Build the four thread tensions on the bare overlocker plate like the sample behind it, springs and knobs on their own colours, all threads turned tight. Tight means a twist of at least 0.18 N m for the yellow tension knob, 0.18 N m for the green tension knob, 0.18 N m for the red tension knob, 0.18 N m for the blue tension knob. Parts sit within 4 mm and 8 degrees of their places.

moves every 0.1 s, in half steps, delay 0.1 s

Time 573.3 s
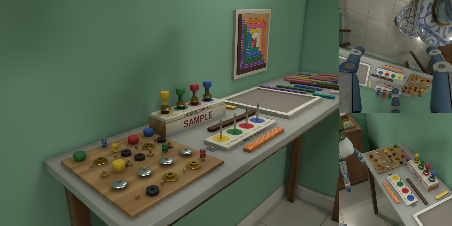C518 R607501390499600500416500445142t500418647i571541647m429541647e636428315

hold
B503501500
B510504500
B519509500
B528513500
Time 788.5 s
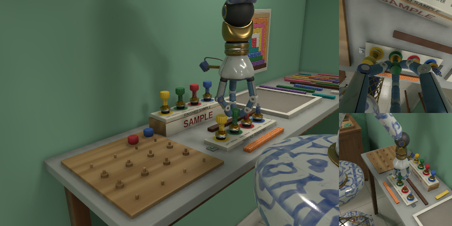C518 R542561429500600500593500536020t500482645i516509646m484510646e555438375

R501496498501612498500t500517491i475488484
R501494498501612498500
R501494498501612498500
R501494498500614500500
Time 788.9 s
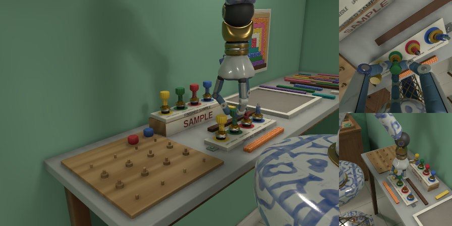C518 R542561429500600500591500458020t500482645i515509646m484509646e549439373

R499494497500612500500t500513494i481490489m519489489
R499494497500600500500t500505498i493496497m507496497
R499494497500580500500t500499500i501500500m500501500
R498496499500548500500i501501500m499501500
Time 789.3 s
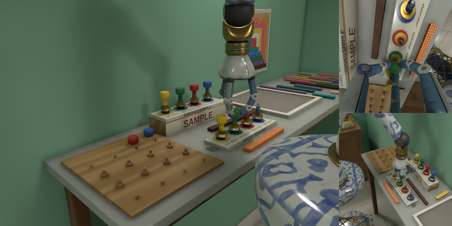C518 R542560429500600500537500407022t500481646i516509646m483509646e543441371

Rt500499499i500501499m498501499
Rt500499499i500501499
Rt500495500i503503499m496502500
Rt500494501i505504500m496503501
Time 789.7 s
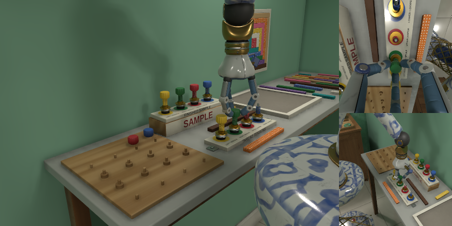C518 R542560429500600500524500403027t500479645i519511646m481511645e542441370

R500500500500492500500t500496501m496502501
R500498500500466500500t500498501i502501501
R503496499500436500500
R503494499500410500500m499501500
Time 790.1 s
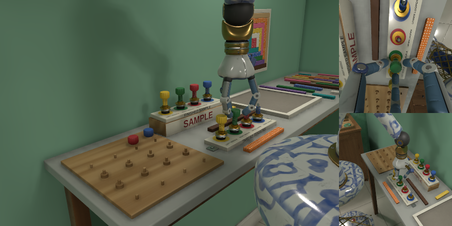C518 R542560429500600500539500408037t500474646i523514646m477513646e543441370

R502496501500394500500
R500498500500388500500
R500498500500388500500
R500498500500388500500
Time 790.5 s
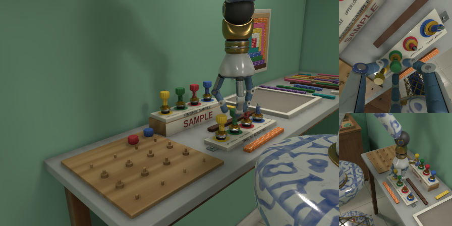C518 R542559429500600500591500459037t500473647i523514647m477514646e548439372

R500498500500388500500
R502500501498388499500
R500500500498388499500
R500500500499386502500
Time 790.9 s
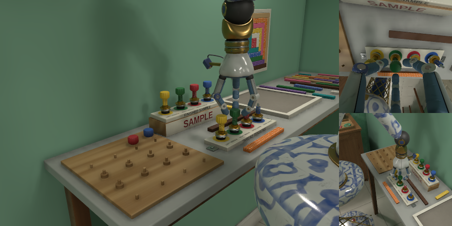C518 R542559429501600500593499538037t500473647i523514647m477514646e554438374

R500500500499386502500
R503500499500388500500
R500500500500388500500
R500500500498388499500
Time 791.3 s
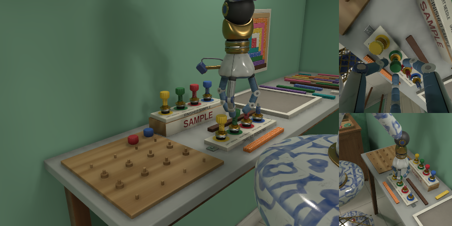C518 R542559429500600501536499593037t500473647i523514647m477514646e559437376

R500500500498388499500
R500500500498388499500
R500498500499388502500
R500498500499388502500
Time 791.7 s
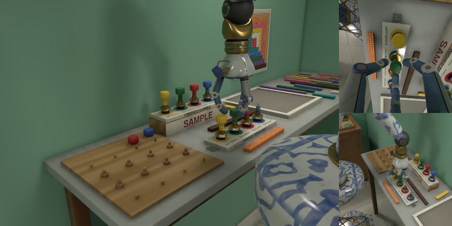C518 R542559429500600500458500591037t500473647i523514647m477514646e563437378

R502500501500388500500
R500500500498386499500
R500500500498386499500
R500500500500388500500
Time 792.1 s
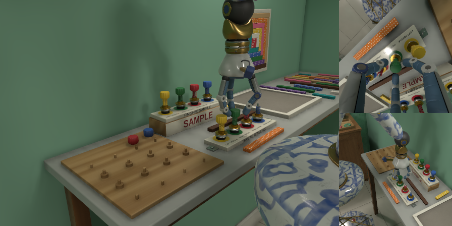C518 R542559429500600500405500531037t500473647i523514647m477514646e567437380

R500500500499388502500
R500500500497388501500
R502500501498388499500
R500500500500388500500
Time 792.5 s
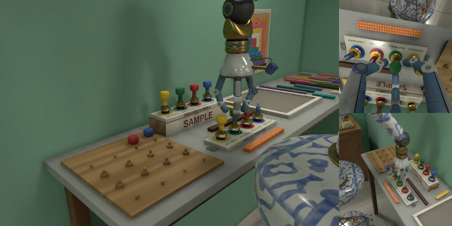C518 R542559429500600500411500453037t500473647i523514647m477514646e572437382

R500500500500388500500
R500500500500388500500
R500500500499388502500
R501502498499388502500
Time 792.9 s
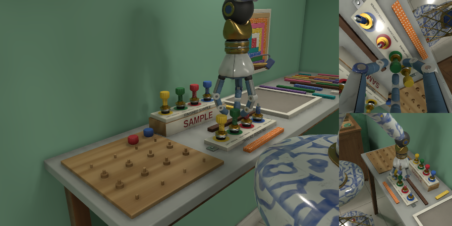C518 R542559429500600500473500404037t500473647i523514647m477514646e576438384

R500502500500390500500t500503500i497498500m502498500
R500504500500402500500t500509500i492495500m507496500
R500504500500422500500t500512500i490494500m510494500e530512520
R500502500500454500500t500503500i498499500m503498500
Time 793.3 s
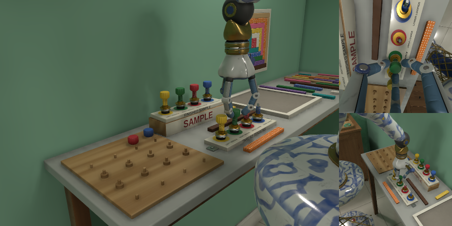C518 R542560429500600500544500410027t500479647i519511647m480511647e582440387

R500500500t500505497i493496496m507496496
Rt500513492i484489489m517491489
Rt500521488i475484482m525487483
R500498500500508500500i477485484m523487485
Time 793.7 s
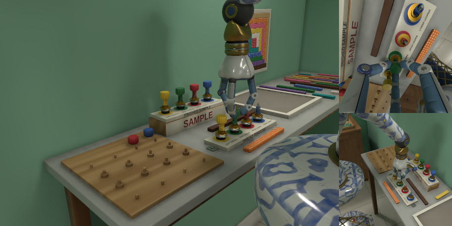C518 R542560429500600500556500417021t500482646i515509646m484509645e584441389

R500498500500534500500t500519490
R500496500500566500500
R500496500500592500500
R500496500500606500500
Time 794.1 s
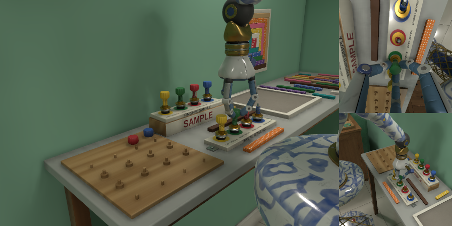C518 R542561429500600500518500402020t500482646i515509645m485510645e581440388

R500496500501612498500
R500496500501612498500
R500496500503612499500
R500496500502612501500
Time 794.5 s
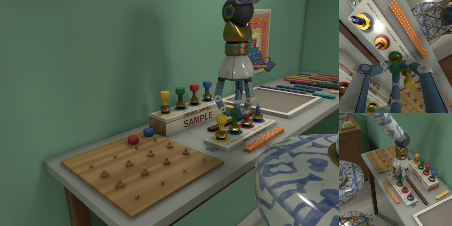C518 R542561429500600500450500413020t500482646i515509645m485510645e577439386

R500496500500614500500m521485486
R502496501500614500500
R501496498501612498500
R501496498501612498500
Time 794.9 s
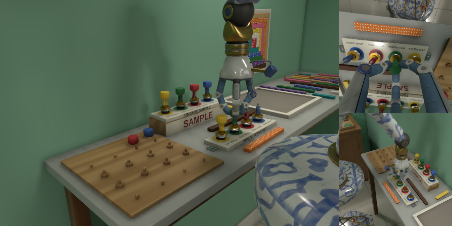C518 R542561429499600500403499477019t500482646i515508645m485510645e572438383

R501496498500612500500
R503496499500612500500
R503496499500612500500
R501496498500614500500i477487485m520484487
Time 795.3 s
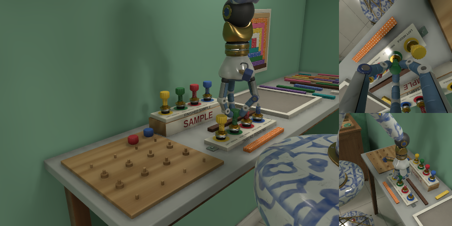C518 R542561429500600500416500554019t500482646i515508645m485510645e567437381

R501496498500614500500
R501496498501612498500
R501496498501612498500
R501496498500612500500
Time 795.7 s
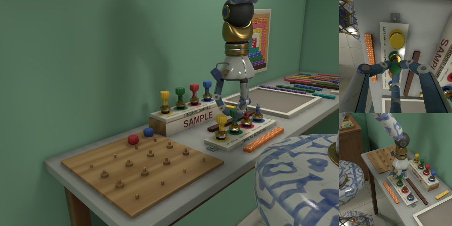C518 R542561429500600500481500598019t500482646i515509645m485510645e563437379

R501496498500612500500
R501494498500614500500
R501494498500614500500
R501494498500612500500
